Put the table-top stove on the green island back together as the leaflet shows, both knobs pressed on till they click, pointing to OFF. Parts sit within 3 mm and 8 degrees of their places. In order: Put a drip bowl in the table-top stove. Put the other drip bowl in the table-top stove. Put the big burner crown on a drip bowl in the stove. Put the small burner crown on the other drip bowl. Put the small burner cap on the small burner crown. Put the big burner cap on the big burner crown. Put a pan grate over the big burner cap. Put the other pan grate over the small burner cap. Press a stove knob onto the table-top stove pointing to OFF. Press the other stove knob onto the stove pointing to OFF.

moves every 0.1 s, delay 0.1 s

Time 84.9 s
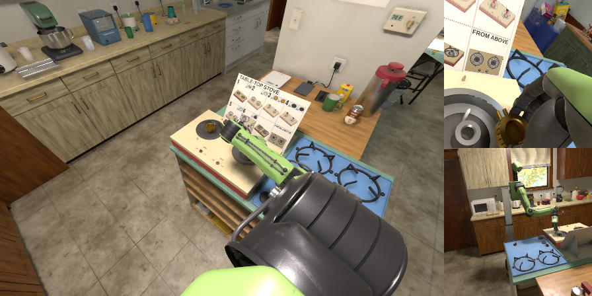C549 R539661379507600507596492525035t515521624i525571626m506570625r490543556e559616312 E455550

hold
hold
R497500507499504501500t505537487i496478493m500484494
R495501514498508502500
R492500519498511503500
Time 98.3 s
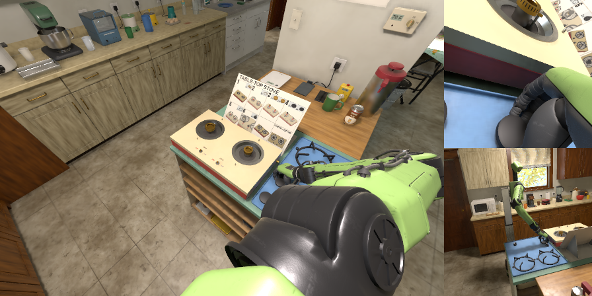C549 R571690359501600497459504591037t515519624i524572625m506572625r490540562e601582301 E455550

Rm499481493r500500497
hold
Rr500501497
hold
hold
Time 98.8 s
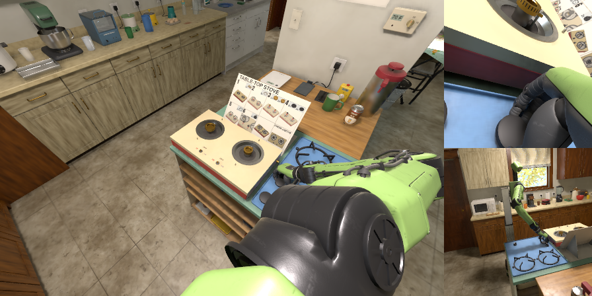C549 R571690359501600497459503591037t515520624i525572625m506572625r490541558e601582301 E455550

R500493500498500500500r500501498
R499487501496501499500
R497487501496504497500
R495489500497508496500
R494492499500512496500
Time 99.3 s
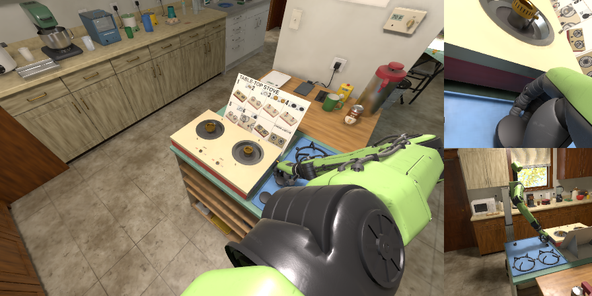C549 R571685359504600492463509593037t515520624i525572625m506572625r490542556e601575306 E455550

R493494498503515496500
R493494497505517496500
R494493498506517496500
R494492499506516497500
R493490499506516497500
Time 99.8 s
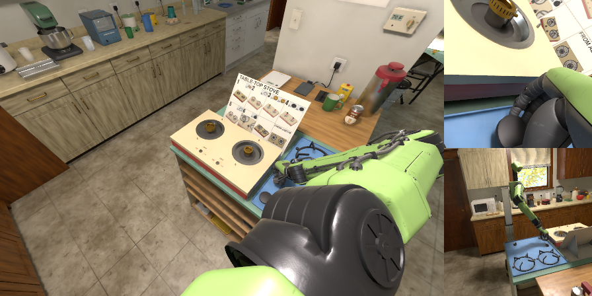C549 R567682358509600497493504600037t515520624i525572625m506572625r490542556e600574308 E455550

R494489498507516497500
R494487499507516497500
R494486500507516498500
R494486500507516498500
R494485501507517498500
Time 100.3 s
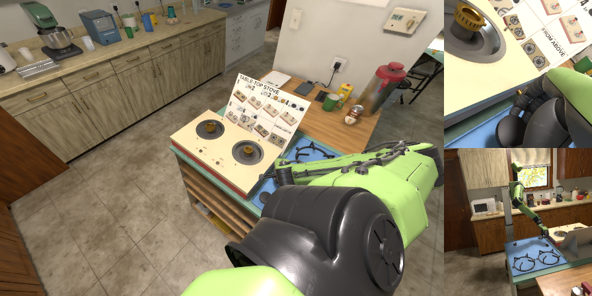C549 R564675358514599506523491597037t515520624i525572625m506572625r490542556e600579305 E455550

R494484502507516498500
R493484503506516498500
R493484504506517499500
R492485505506517500500
R491486506505517500500
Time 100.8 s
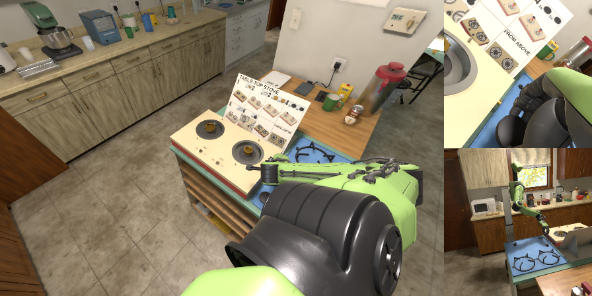C549 R561667360519597513552479583037t515520624i525572625m506571625r490542556e597590301 E455550

R490487508504517501500
R488488511504517501500
R486490514503517502500
R483492517502517504500
R481494521501517505500
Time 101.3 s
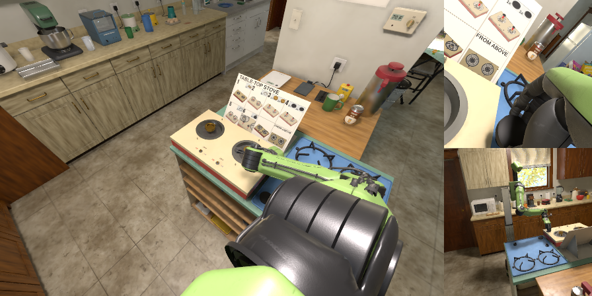C549 R554661366520597512576477560037t515520624i525572625m506571625r490542556e586604301 E455550

R479495523500516506500
R478496526499516507500
R478496527499516507500
R478496528499515507500
R480497527499515507500
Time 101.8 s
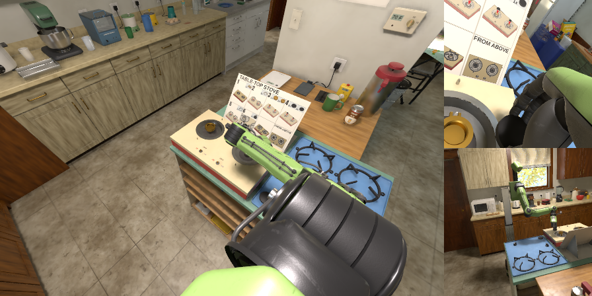C549 R542659379511599506593488534037t515520624i525572625m506571625r490542556e565614311 E455550

R484498523498514507500
R487498518498513505500
R491499513499511504500
R494500509499509503500
R497505505499505502500
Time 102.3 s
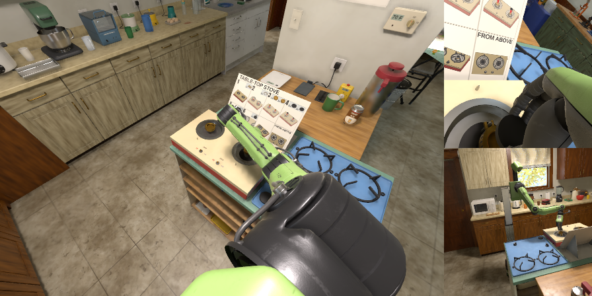C549 R535659389501600500599499510037t515520624i525572625m506571625r490542556e547612321 E455550

R499508502500503501500
hold
hold
R500499499
hold
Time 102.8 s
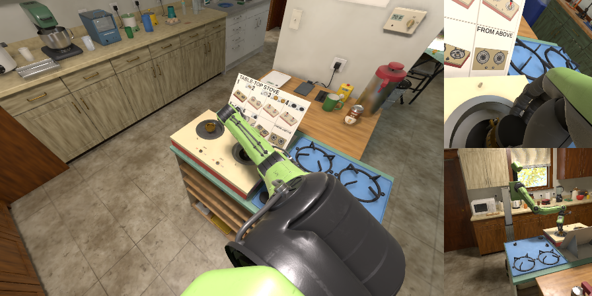C549 R534661390500600500600500506037t515520624i525572625m506571625r490542556e543612323 E455550

R500500500
R501501500500501500500
R501501500500502500500
R501501500
R500502500
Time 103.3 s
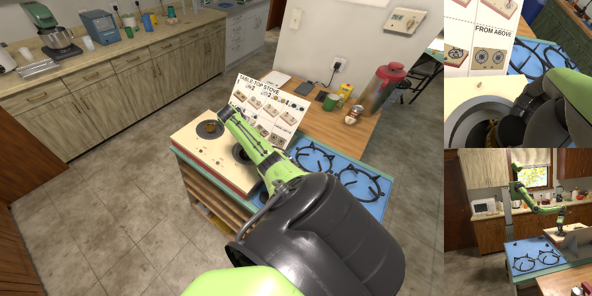C549 R534662390500600500600500504037t515520624i525572625m506571625r490542556e543612323 E455550

R500503499
R499503499
R500504500500499500500
R500504500
R500504500
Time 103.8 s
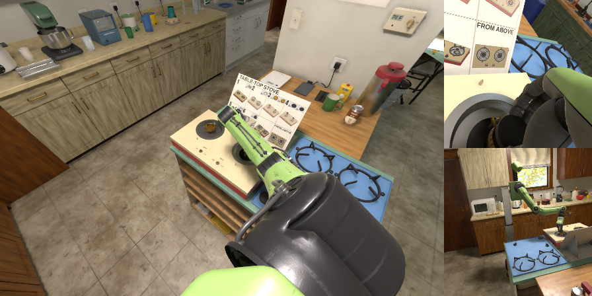C549 R534664390499600500600501505037t515520624i525572625m506571625r490542556e543612323 E455550

R500504500500500500500
R499504500
R499504499
R499504499500500500500
R500504500
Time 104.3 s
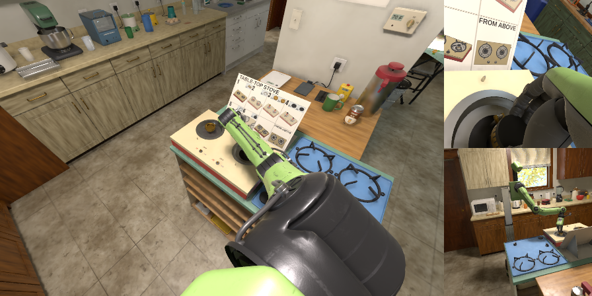C549 R534667390499600500600501505037t515520624i525572625m506571625r490542556e542613322 E455550

hold
R500500500500500500500
hold
hold
hold
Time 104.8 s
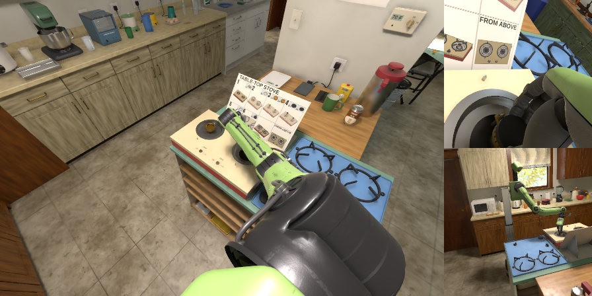C549 R534667391498600500600502505037t515520624i525572625m506572625r490542556e542613322 E455550

Ri496479494r500501500
hold
Rt503535489i497480494m500482493
Rt501517496i499490498m501491497
Rt500499500i501500500m501500500r500499500
Rt500499500i501502500m500502500
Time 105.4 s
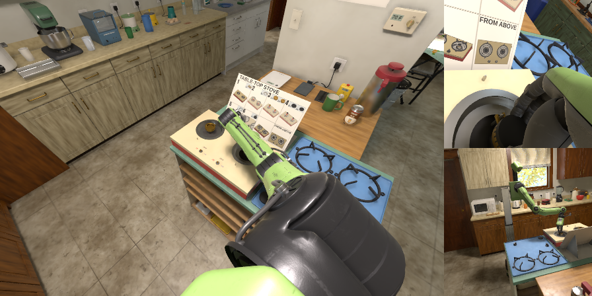C549 R534667391498600500600502505038t515519624i523572625m506572625r490543556e542613323 E455550

R500499500t500498500i500503500m499503500
Rt500498500i500504500m499504500
Rt500493500i500508500m500508500r500499503
R500493499500499499500t500486500i500515500m501515500r500499505
R500483498t500487500i500513500m501514500r500499506
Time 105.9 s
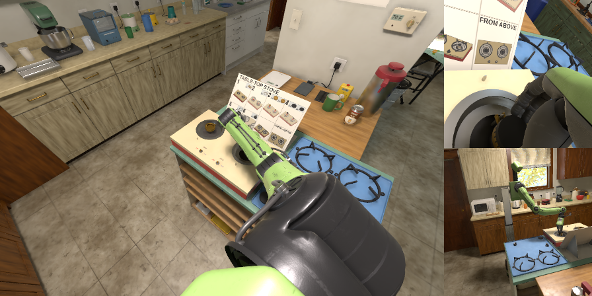C549 R534667391499600500600501505049t515514624i524578626m505578625r490542556e542612323 E455550

R500483493501496498500t500492500r500499506
R502492484503491497500t500498500r500499505
R506500474504487496500
R512502468504486495500
R516502464503486494500r500500501
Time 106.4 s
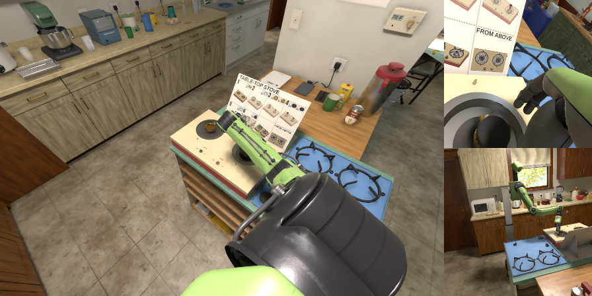C549 R536661384503600504598496518074t515502624i524591626m506591625r490540565e552615316 E455550

R519501460502485493500
R520502456501485494500
R521502455500487494500
R519506455499488496500
R516512455498489499500
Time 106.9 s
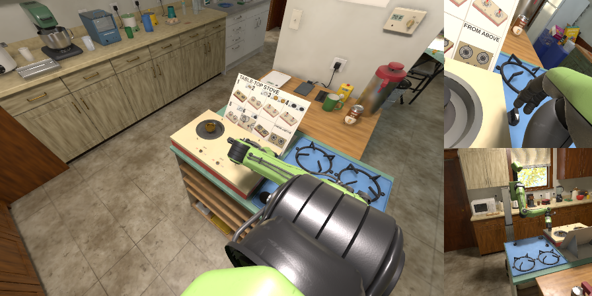C549 R547662362513599510589484543074t515502624i524591626m506591625r490540566e577613301 E455550

R511518459496491502500
R506523466495494504500
R502525474496497505500
R499525481496499506500
R498523489497500505500
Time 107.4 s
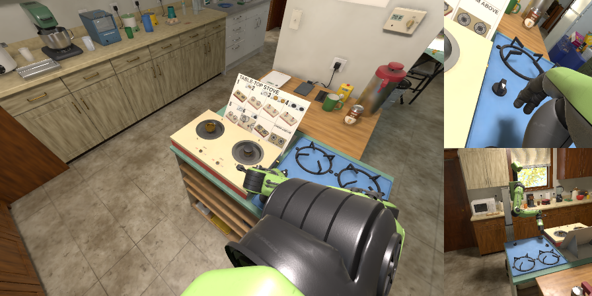C549 R553672342508600506582490556074t515502624i524591626m506591625r490540566e590608288 E455550

R499518495497501503500
R500512498
hold
hold
R499501500
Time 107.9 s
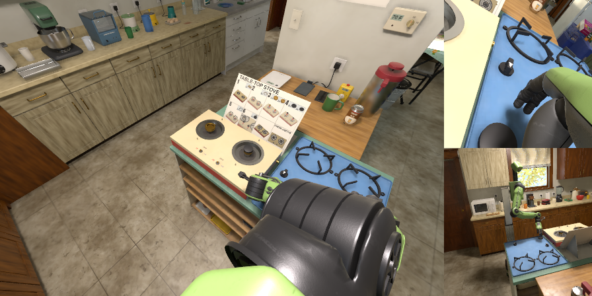C549 R552680339503600502583496556074t515502624i524591626m506591625r490540566e589610284 E455550

R498507501500501501500
R498514501499503502500
R499516501499504502500
R500515500499504502500
R500513500499503501500
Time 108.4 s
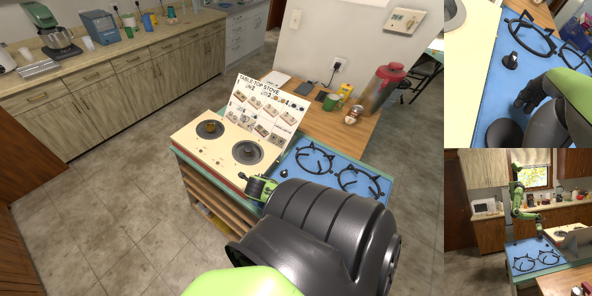C549 R552685339501600501585499553074t515502624i524591626m506591625r490540566e586613283 E455550

R500511500499501501500
R500507500
hold
hold
hold
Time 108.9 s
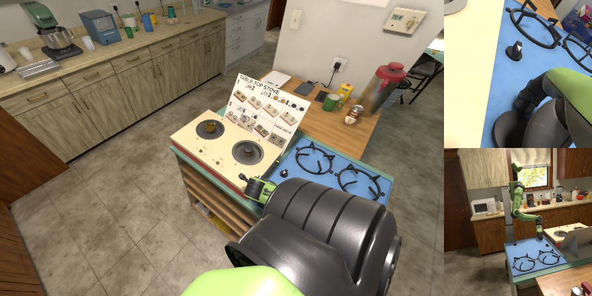C549 R552690339499600499586501551074t515502624i524591626m506591625r490540566e584616282 E455550

Rt500505500i500496500m500495500
hold
Rt500505500i500496500m500495500
Rt500505500i500496500m500495500
Rt500505500i500496500m500495500
Rt500504500i500496500m500495500
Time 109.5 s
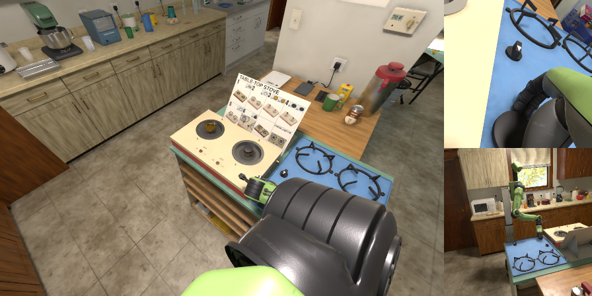C549 R552690339499600499586501551061t515509624i524585626m506584625r490540566e584616281 E455550

Rt500504500i500495500m500495500
Rt500504500i500495500m500495500
Rt500499500i500495500m500500499
Rt500501500i500499500m500499500
Rt501515498i499494499m500493498r500500498
Rt502530495i498488498m500486497r500500497
Rt503538490i498482497m500482495r500500497
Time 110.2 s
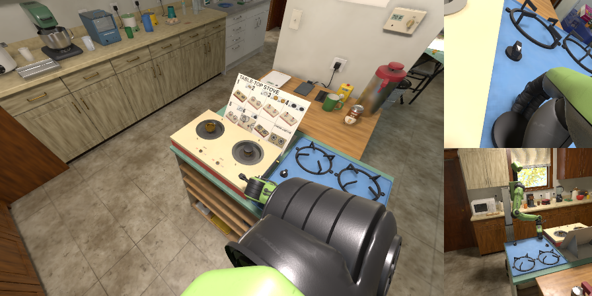C549 R552690339499600499586501551053t515512624i524579626m506580625r490540566e584616281 E455550

Rm500482495r500500497
Rt502538489i498480496m499480494r500500497
Rr500500497
Rr500500497
hold
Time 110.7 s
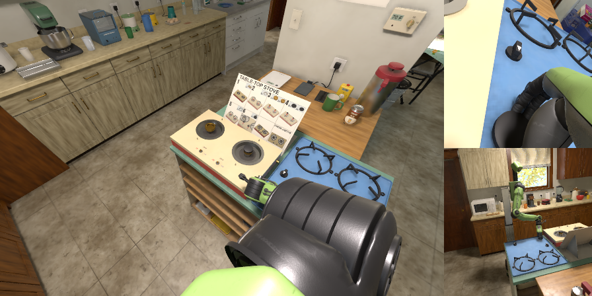C549 R552690339499600499586501551050t515515624i524579625m505579625r490540560e584616281 E455550

Rr500501497
hold
hold
R500489499501500499500r500501499
R499477500503500497500
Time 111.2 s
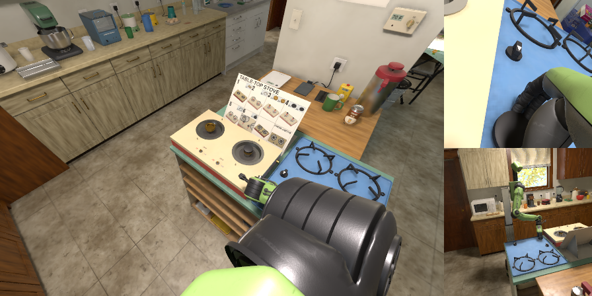C549 R552690339499600499586501551050t515515624i523579625m505579625r490541557e584616281 E455550

R498465504505500497500
R497459506507501497500r500501499
R497458507508501497500
R498462507508501497500
R498467506507501498500
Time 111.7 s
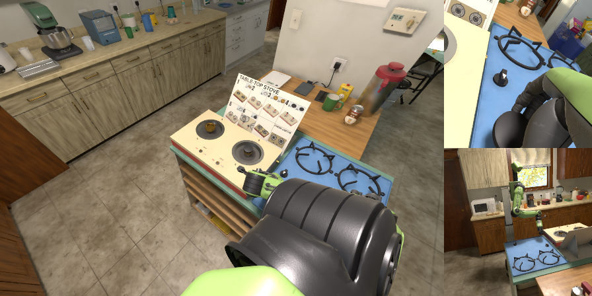C549 R551672342504599510586492550050t515515624i523579625m505579625r490543555e589609287 E455550

R498472504506501498500
R499478502505501498500
R500484501503501499500
R500491500502500499500
hold
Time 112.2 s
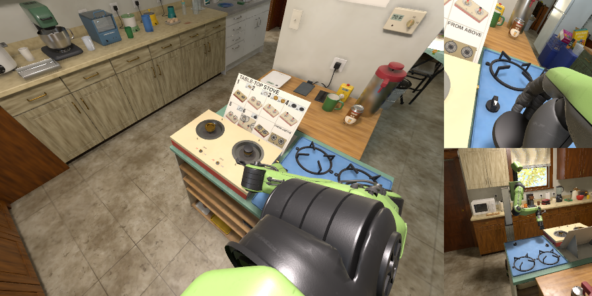C549 R551658344507598520587484547050t515515624i523579625m505579625r490543555e592603293 E455550

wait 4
R499500500
hold
hold
R499499499500500500500t501537489m501480495
hold
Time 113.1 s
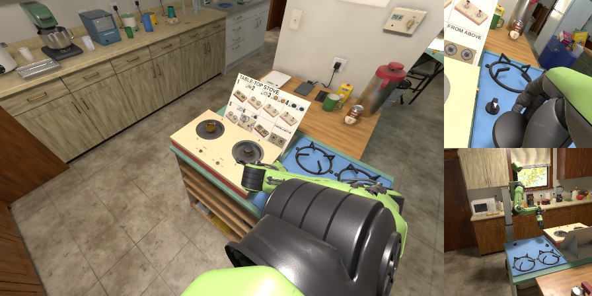C549 R551657344507598521587484547050t515515624i523579625m505579625r490543555e592603293 E455550

B500500501
B500500511
B500500526
Rt505537489m499479494 B500500535
B500500532
